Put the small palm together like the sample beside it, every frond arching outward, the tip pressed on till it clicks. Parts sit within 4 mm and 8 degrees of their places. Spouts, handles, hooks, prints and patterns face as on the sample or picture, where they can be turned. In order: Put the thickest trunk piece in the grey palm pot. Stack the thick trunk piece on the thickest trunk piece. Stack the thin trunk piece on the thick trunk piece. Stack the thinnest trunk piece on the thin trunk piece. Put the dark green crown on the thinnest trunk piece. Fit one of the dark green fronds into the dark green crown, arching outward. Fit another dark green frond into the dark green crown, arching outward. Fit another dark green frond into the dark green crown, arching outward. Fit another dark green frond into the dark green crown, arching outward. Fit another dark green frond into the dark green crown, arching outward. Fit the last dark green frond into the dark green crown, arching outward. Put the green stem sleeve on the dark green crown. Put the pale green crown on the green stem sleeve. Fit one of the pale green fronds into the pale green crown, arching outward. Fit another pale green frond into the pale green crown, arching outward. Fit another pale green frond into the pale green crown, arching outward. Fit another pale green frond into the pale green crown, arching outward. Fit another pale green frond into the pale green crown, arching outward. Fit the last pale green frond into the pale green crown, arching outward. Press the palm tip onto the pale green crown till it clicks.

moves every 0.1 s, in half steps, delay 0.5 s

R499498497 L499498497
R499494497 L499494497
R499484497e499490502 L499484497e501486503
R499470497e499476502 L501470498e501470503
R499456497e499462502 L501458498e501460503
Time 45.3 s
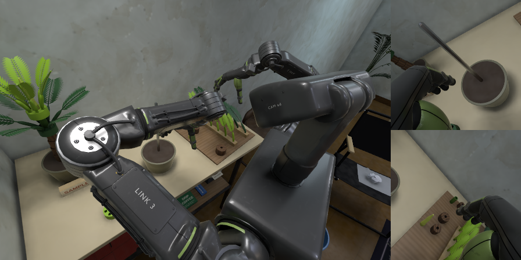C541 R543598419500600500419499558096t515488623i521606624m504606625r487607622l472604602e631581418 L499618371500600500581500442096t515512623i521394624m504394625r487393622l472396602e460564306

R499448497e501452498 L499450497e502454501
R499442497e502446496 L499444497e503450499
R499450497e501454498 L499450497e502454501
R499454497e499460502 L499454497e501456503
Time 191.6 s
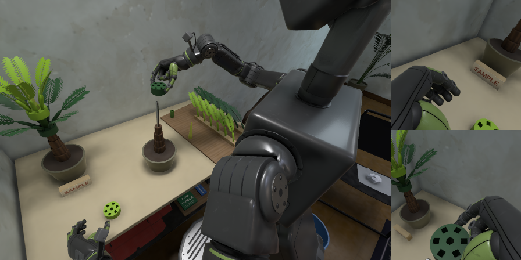C541 R475588411463577447418500558035t516512624i515581625m507545562r489543556l478542551e574589451 L435664313496557582600500505058t515489624i521417626m504417625r487416622l472415609e509606226

R500502454
R501508463
R502514479
R504510491
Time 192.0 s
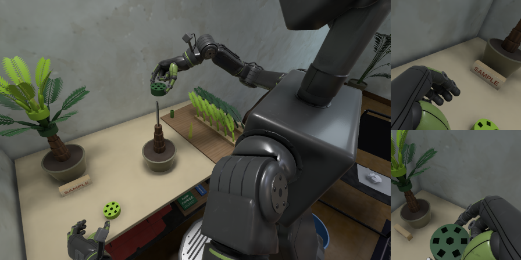C541 R475588409463577447418500558035t516512624i515581625m507545562r489543556l478542551e573589451 L435664313496557582600500505058t515489624i521417626m504417625r487416622l472415609e509606226

hold
hold
hold
hold
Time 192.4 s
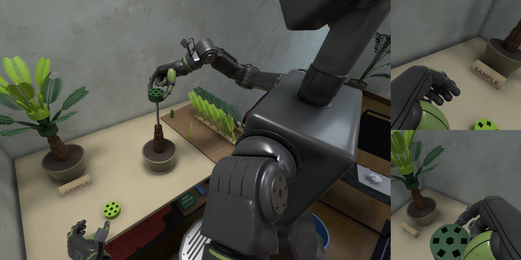C541 R474589400463576447419501558035t516512624i515581625m507545562r489543556l478542551e569591449 L435665313496557582600500505058t515489624i521417626m504417625r487416622l472415609e509606226

R502500501
R502504501499498502500
R504508502
R504510502502498501500
R504508500
R504508500
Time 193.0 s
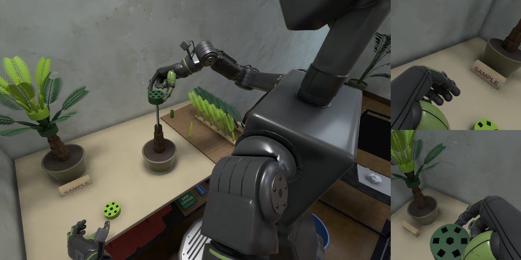C541 R474591400463576447419501558035t516512624i515581625m507545562r489543556l478542551e568592448 L435665313496557582600500505058t515489624i521417626m504417625r487416622l472415609e509606226

R502510501
R502510501
R502510501
R502510501
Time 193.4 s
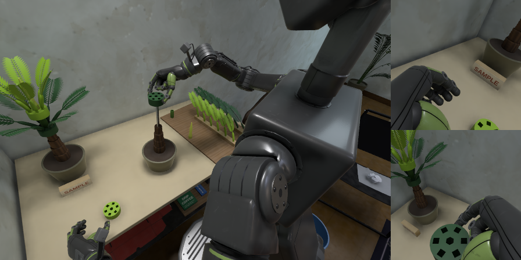C541 R474593400463576447418500557036t516512624i515581625m507545562r489543556l478542551e569593448 L435665313496557582600500505058t515489624i521417626m504417625r487416622l472415609e509606226

R502506501
R502502501
hold
hold
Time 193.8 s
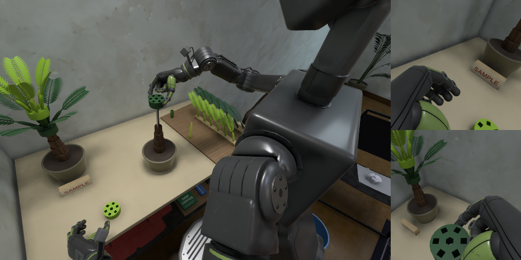C541 R474595400463577447418500557036t516512624i515580625m507545562r489543556l478542551e570594448 L435664313496557582600500505058t515489624i521417626m504417625r487416622l472415609e509606226

R503500499
R503512499
R504526500
R504544502
R502556501
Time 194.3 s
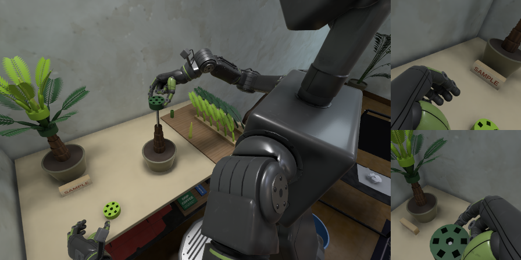C541 R474597400463577447418500557036t516512624i515580625m507545562r489543556l478542551e571595448 L435664313496557582600500505058t515489624i521417626m504417625r487416622l472415609e509606226

R502566501
R502568501
R503558499
R503544499
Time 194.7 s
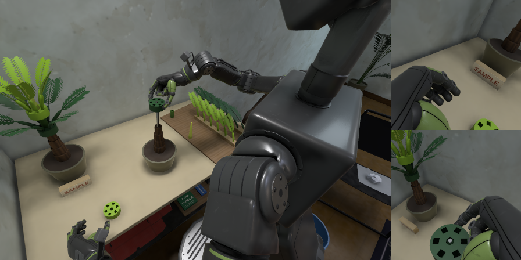C541 R474600400463577447418500557036t516512624i515580625m507545562r489543556l478542551e572597447 L435664313496557582600500505058t515489624i521417626m504417625r487416622l472415609e509606226

R502532501
R502520501
R503508499
R503504499
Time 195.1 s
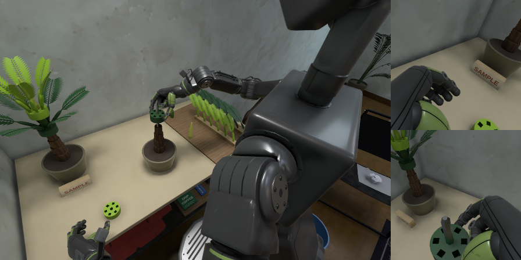C541 R474614400464577447418500557036t516512624i515580625m507545562r489543556l478542551e577604445 L435664313496557582600500505058t515489624i521417626m504417625r487416622l472415609e509606226

R503504499498500499500
hold
R502498501500500500500
hold
